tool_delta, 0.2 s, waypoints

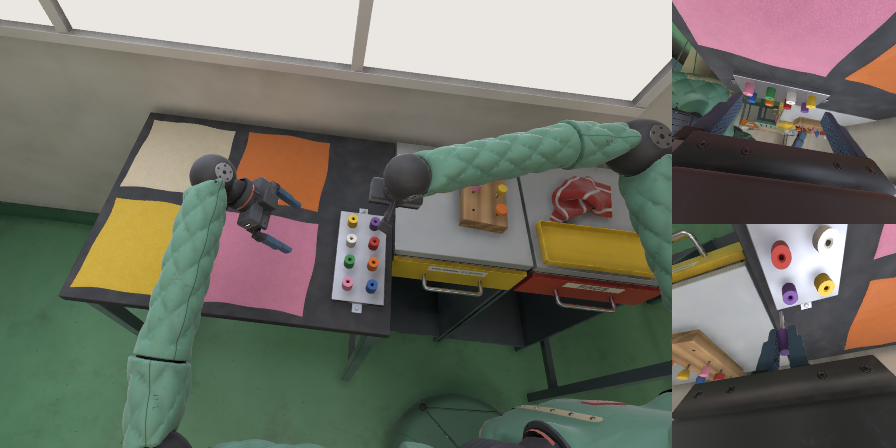R 183 742 501, 4 94 34, -99 0 12, 13. L -50 746 434, 70 70 -9, 13 0 99, 110. Base. Camera 1709, 6 86 51, 100 -7 0

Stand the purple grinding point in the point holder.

R507516504499500500496 L500500500 B500500500
